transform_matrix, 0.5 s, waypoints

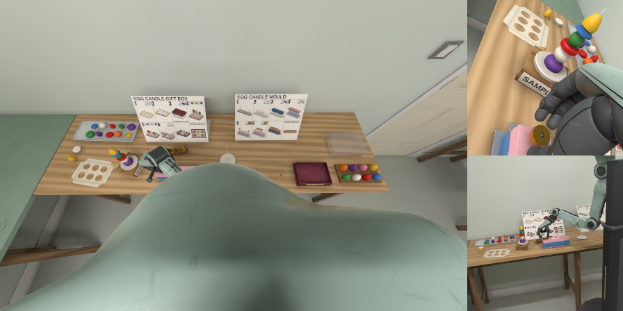R 494 330 904, 1 0 -100, 59 80 0, 35, tips 19 29 149, 31 83 150, 8 83 150, -13 48 80. Base. Camera 90 -15 1714, 43 -10 -90, -23 -97 0
matrix: -0.804 0.594 0.007 0.494 0.594 0.804 0.000 0.330 -0.005 0.004 -1.000 0.904; gripper: 0.035; thumb: 0.019 0.029 0.149; index: 0.031 0.083 0.150; middle: 0.008 0.083 0.150; ring: -0.013 0.048 0.080
base: 0.000 0.000 0.000

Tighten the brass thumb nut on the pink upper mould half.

matrix: -0.999 -0.054 0.001 0.494 -0.054 0.999 0.000 0.330 -0.001 0.000 -1.000 0.902
base: 0.000 0.000 0.001
